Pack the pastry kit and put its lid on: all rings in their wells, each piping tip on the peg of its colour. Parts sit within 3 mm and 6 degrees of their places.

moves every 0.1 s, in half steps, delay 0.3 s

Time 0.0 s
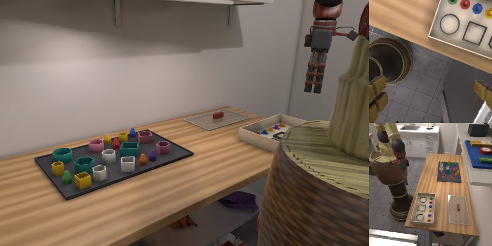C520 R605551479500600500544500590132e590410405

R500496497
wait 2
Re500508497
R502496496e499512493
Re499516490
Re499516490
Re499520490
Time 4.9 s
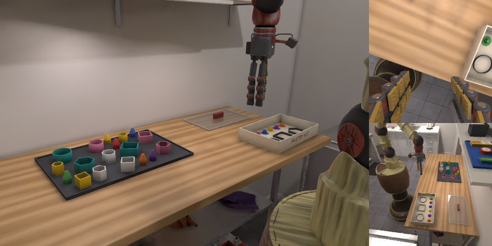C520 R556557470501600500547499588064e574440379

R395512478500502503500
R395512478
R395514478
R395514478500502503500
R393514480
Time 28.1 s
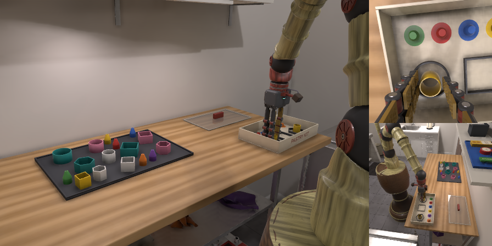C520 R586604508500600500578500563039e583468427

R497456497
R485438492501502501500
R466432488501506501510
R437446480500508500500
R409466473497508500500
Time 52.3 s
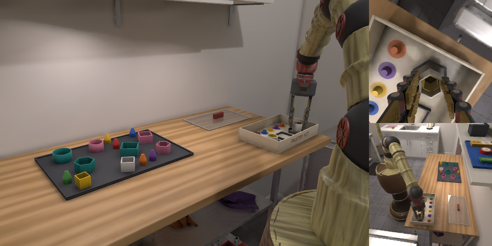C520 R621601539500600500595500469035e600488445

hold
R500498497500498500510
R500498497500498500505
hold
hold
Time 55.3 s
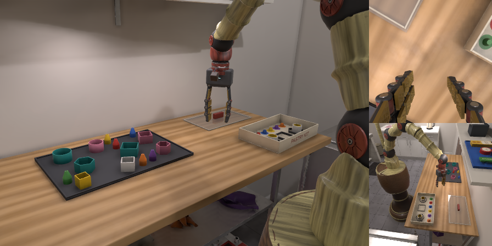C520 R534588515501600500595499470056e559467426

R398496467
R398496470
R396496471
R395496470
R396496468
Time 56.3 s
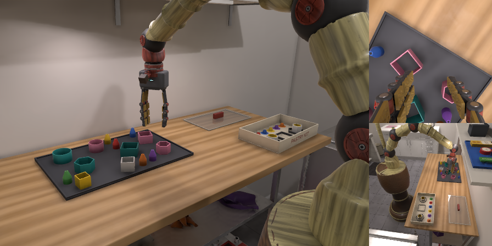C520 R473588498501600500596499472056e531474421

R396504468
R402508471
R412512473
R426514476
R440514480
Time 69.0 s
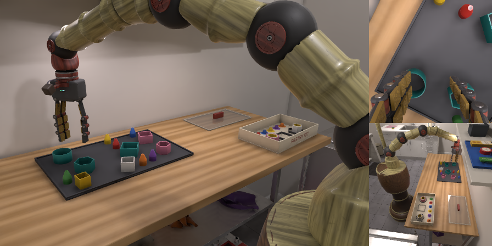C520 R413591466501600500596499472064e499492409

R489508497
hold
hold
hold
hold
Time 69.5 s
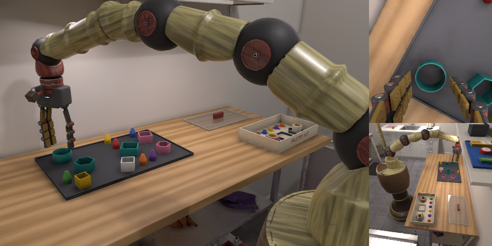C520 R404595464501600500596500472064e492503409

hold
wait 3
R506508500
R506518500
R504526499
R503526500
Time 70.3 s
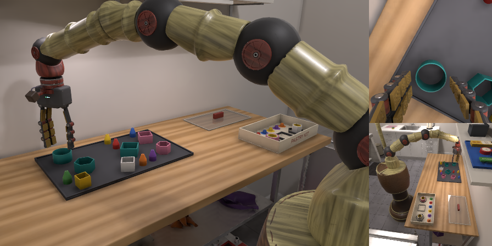C520 R404595464500600500596500472064e492503409

R503524500
R504516499500500500483
R503506497
R503502497
hold
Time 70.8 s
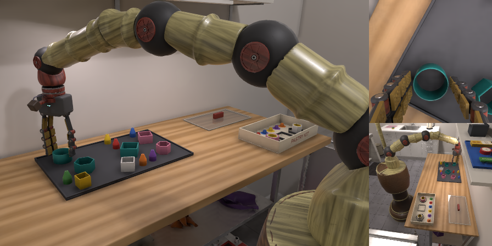C520 R404602465500600500596500472064e491507410

hold
hold
hold
hold
hold
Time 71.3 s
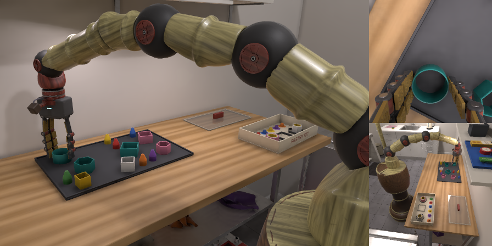C520 R404604464500600500596500472056e491507410

R504478499
R504454499
R511426500
R525416504
R558426512
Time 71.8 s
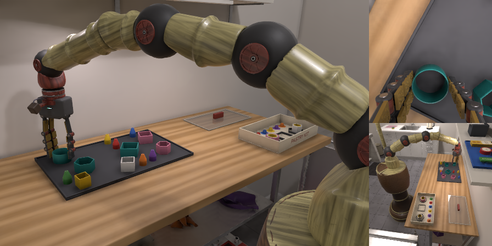C520 R404603464501600500596499472056e491507410

R589448518500502500500
R607470523
R608482525499502499500
R608492525499502499500
R607496523
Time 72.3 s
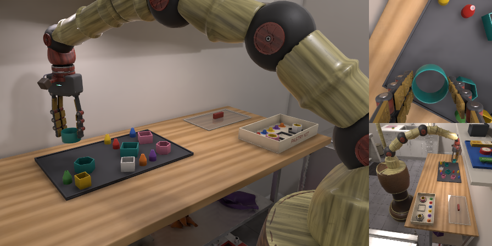C520 R412586466500600501596500472056e500489408

R608496522
R610494523500502497500
R610496523
R608496522
R608496522500502500500
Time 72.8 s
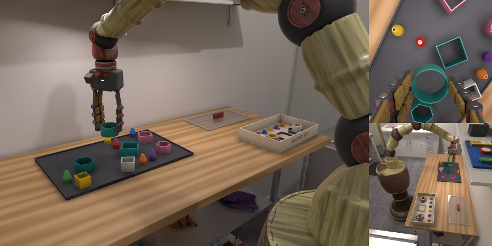C520 R444584474499600500596501470056e518473409

R607496523
R608496522500502497500
R607496520500502497500
R605496522
R607496523
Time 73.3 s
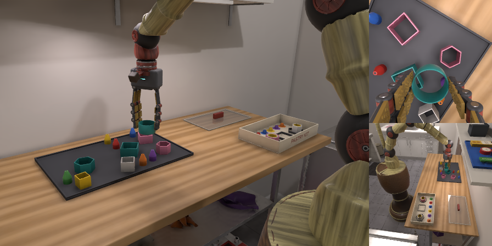C520 R474583481499600500595501469056e534464409

R608496522500502497500
R607496520
R607496520501502499500
R607496523
R608496522
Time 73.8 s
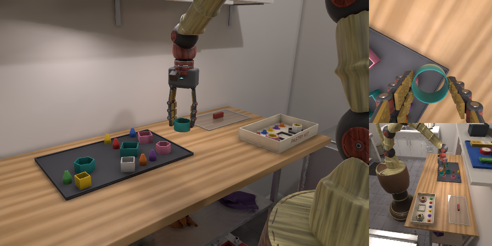C520 R503583488499600500595501468056e548459410

R607496523500502497500
R605498522
R605498522
R607498520500502500500
R608500522
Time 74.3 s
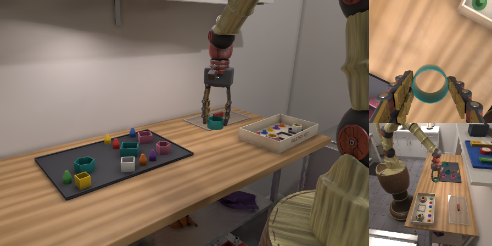C520 R533583496499600500594501466056e561457412

R607504523501502499500
R604506523
R596510520
R587512517
R570516514501502499500
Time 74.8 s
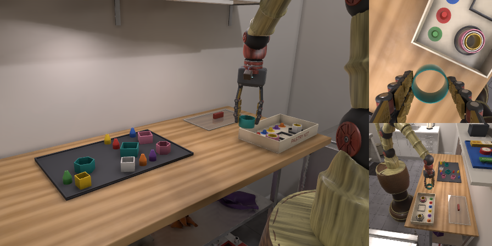C520 R562584503499600500594501465056e573457415

R555516509
R537514507
R523510504
R510506499
hold
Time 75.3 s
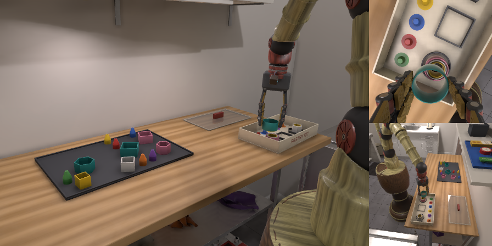C520 R584589508499600500593501464056e582461420

hold
hold
hold
R503496497
hold
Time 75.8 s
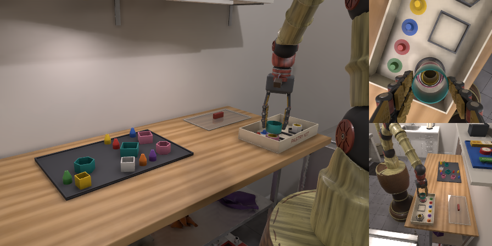C520 R587591508500600500593500464056e583462421

R502494496
hold
R499496496
hold
hold
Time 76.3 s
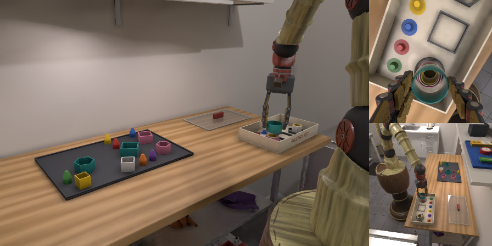C520 R587591508499600500593501464056e583462421

R500510497
R499524499
R499528499
R500522497
R502522496
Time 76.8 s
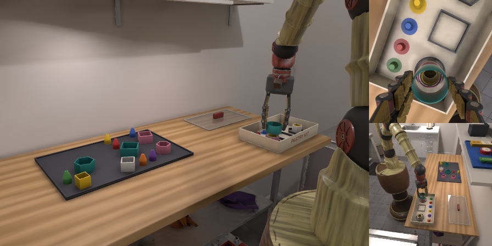C520 R587593508499600500593500464056e583462422

R502524496
R502522496
R500518497
R500512497
R500506497
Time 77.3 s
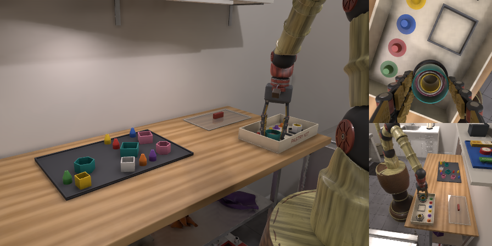C520 R586600508499600500593501464056e583466425

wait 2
R502498496500500500510
R502498496500500500507
hold
R500498497
hold
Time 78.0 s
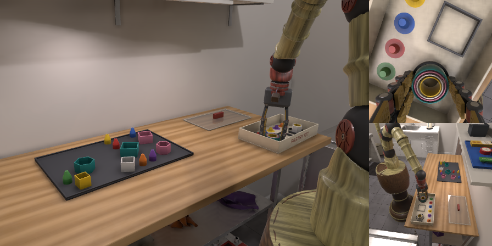C520 R586603508500600500593500464056e583467426

hold
R501486499
R500468497
R493448493500498500500
R478432485500494500500
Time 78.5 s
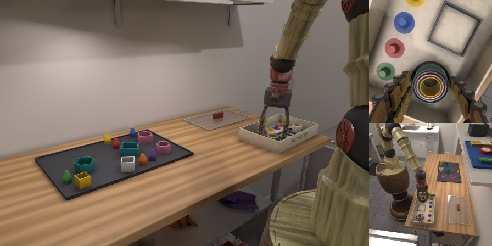C520 R586604508500600500593500464063e583468427

R456436473500488500475
R431456461500484500500
R411476452500482500500
R405486449500480500500
R405492449499480501500
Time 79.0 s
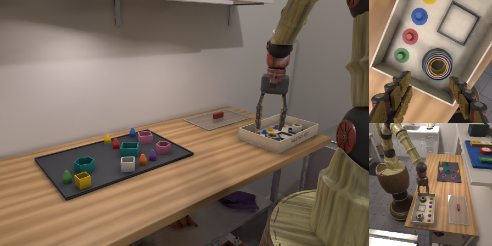C520 R581591505500600501595500468063e580460419

R407496447499480501500
R408496449499480501500
R407496447499480501500
R405496449499480501500
R407498447499480501500
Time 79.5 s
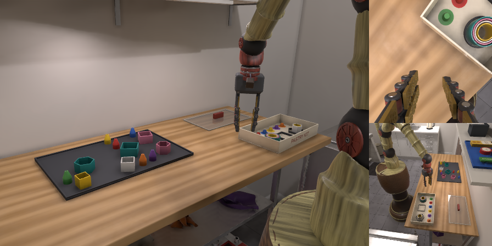C520 R556588492501600501599499486040e570455409

R405498449500482503500
R407498447500482503500
R407498447499480501500
R405496449499480501500
R407496450498480504500
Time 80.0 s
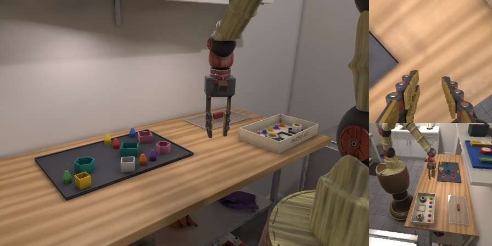C520 R527588477501600501600499506038e560452402

R407496450498480504500
R405498449499480501500
R405498449499480501500
R405498449500480503500
R405496449500482503500
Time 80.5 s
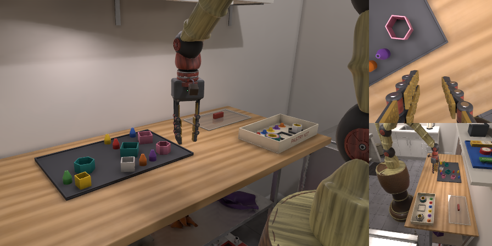C520 R501588463501600500597499525038e550452397

R405496449500482503500
R405498449499480501500
R405498449499480501500
R407502450500480503500
R407504450500480503500
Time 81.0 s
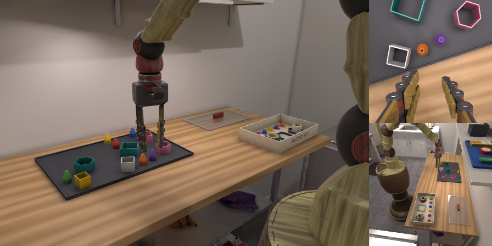C520 R475588449501600500590499543038e538455393

R407504450499480501500
R411508455499482501500
R419514458500484503500
R433516464500486503500
R449514471500488503500
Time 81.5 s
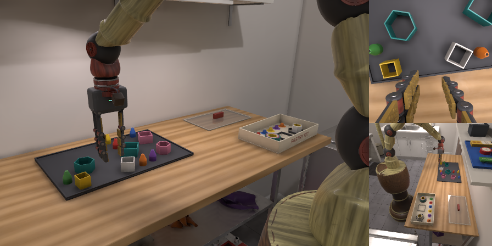C520 R449589435501600500581499559038e524460389

R464514482500490503500
R479514489499494501500
R489508494499496501500
hold
R503498500500500503500
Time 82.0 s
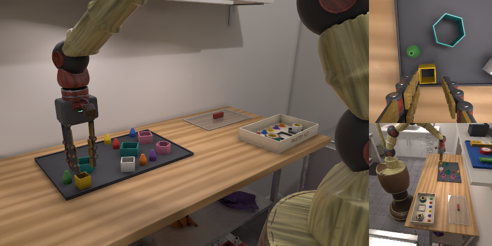C520 R434594427501600501573499568038e513467387

hold
hold
R503506503
R501516504500502500500
R503524503
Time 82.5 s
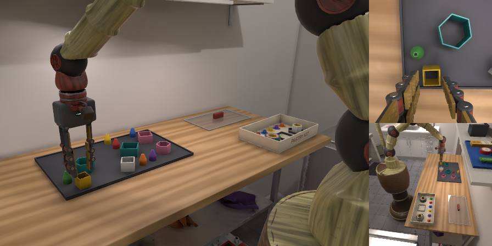C520 R433595426500600500573500569038e512468387

R503526500
R503522500
R503514500500500500483
R503506500
R503502500
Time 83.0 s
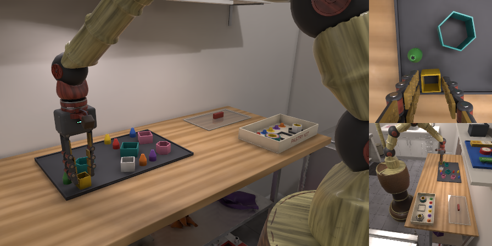C520 R433601427500600500573500568038e510471388

hold
hold
hold
hold
hold
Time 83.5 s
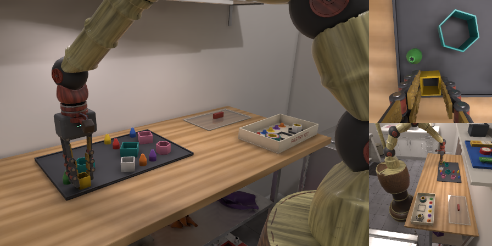C520 R432603427500600500573500568032e509472389

R504498502
R504500504
hold
hold
hold
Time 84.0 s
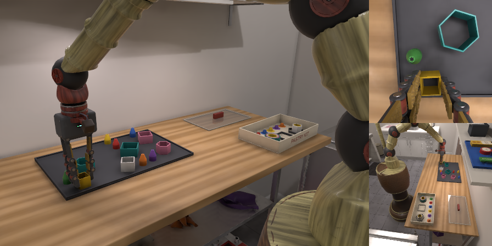C520 R433603427500600500573500568031e509472389

R503480500
R504458502
R510430505
R521418511
R549428526
R575450542
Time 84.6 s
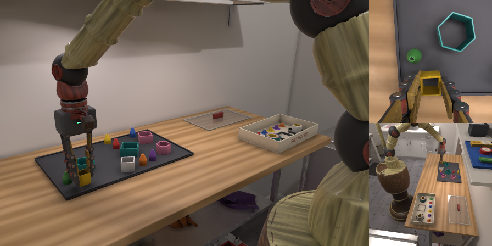C520 R433600427500600500573500568031e511470388

R592470551
R597482554
R597492554
R596494553
R596496553
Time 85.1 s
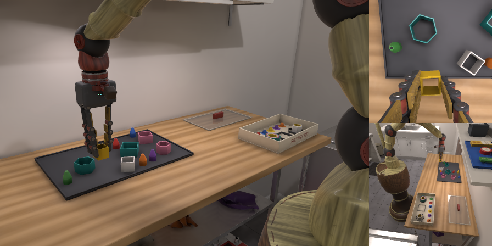C520 R447584435499600500573500568031e524459388

R596498553
R597498551
R596498553
R596498553
R596498550
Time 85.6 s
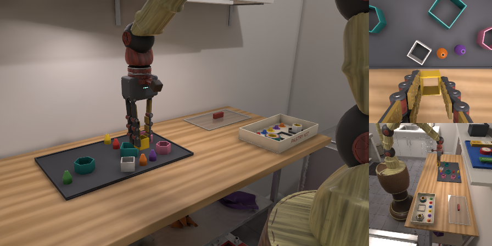C520 R473583450500600500573501568031e538454392

R596496550
R595496551501500499500
R595498551
R596498553
R595498551
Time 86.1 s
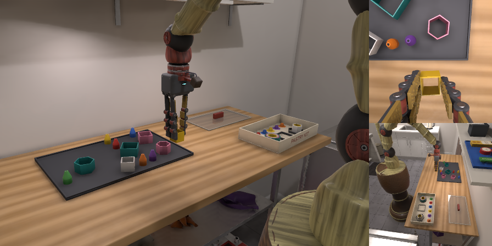C520 R499583465500600500573501568031e549452396

R596498550
R596498550501500499500
R595496551
R595496551
R595496551
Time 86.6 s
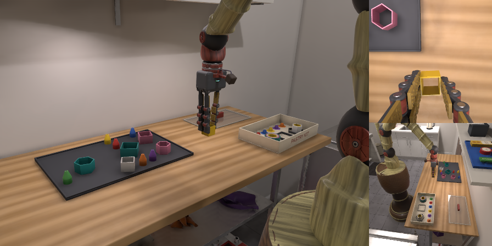C520 R525583480499600500573501568031e559452402

R596498550
R595496551501502499500
R595498551
R595498551
R595500551
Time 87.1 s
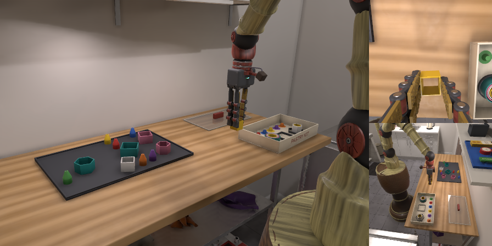C520 R548583493499600499573501568031e568454410

R595500551
R595504551
R593506550
R586510545
R577512541
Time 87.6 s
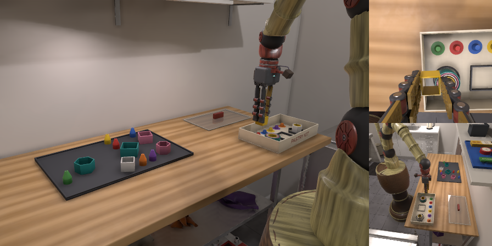C520 R577584509499600499574501567031e579460420

R561516530
R547516521
R532514514
R520510509
R508504503
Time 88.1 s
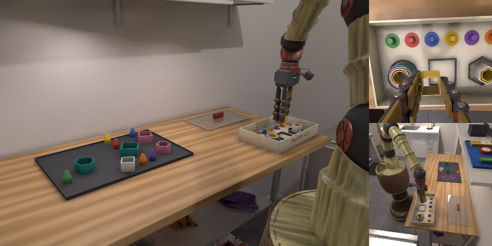C520 R599588521499600499574501567031e588468430

hold
hold
hold
hold
hold
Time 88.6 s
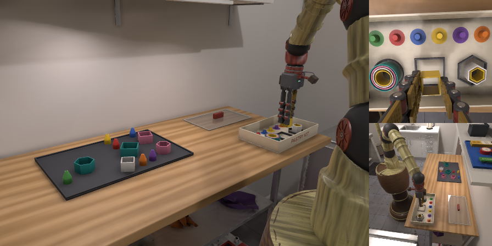C520 R604591524500600500574500567031e591471432

R500496494
hold
hold
R500496497
hold
R500502497
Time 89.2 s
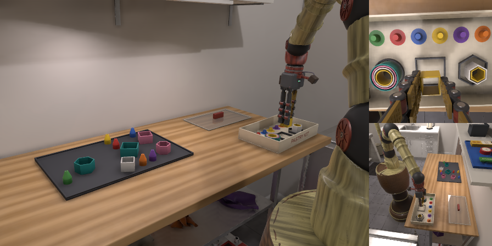C520 R603591524500600500574500567031e591471432

R502514496
R502526496
R503534497
R501534499
R500532497
R499524496
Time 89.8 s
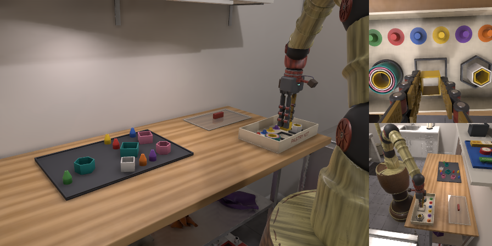C520 R603596524500600500574500567031e591473433

R502514496
R502504496
hold
R500498497
hold
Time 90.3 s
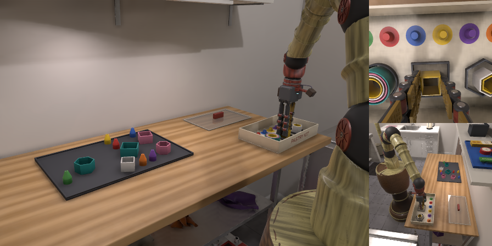C520 R604603524500600500574500567031e591476436

hold
R501498499501500501510
R501498499501500501505
hold
R500498497
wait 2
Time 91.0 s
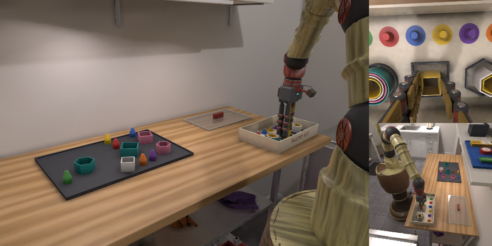C520 R604603524500600500574500567031e591476436

R502486496
R502468496
R495450494500502500500
R479436487500504500500
R456438476500506500510
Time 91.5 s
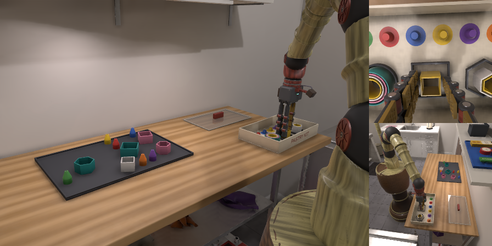C520 R603603524500600500574500567041e591476436

R430454464500510500500
R412476453497512500500
R405486452497512500500
R405492452499510501500
R407496450499510501500
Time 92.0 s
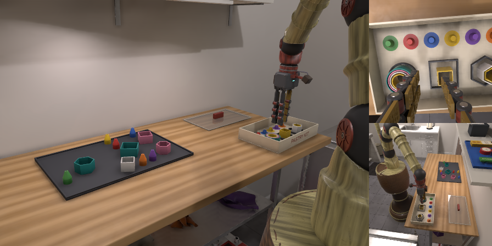C520 R594589519500600501577500563036e586467428

R407496450499512501500
R405494452501512501500
R407496450501512501500
R405498449499512501500
R405496452499510501500
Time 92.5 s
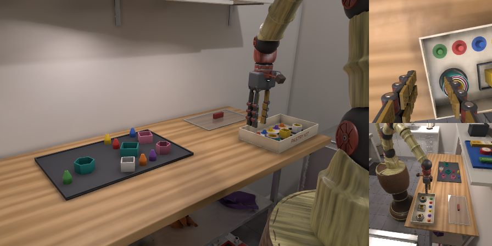C520 R568588506500600500584500555046e574460419

R405496452499510501500
R405496452499512501500
R405498452500512503500
R407498450500510503500
R407496450499510501500
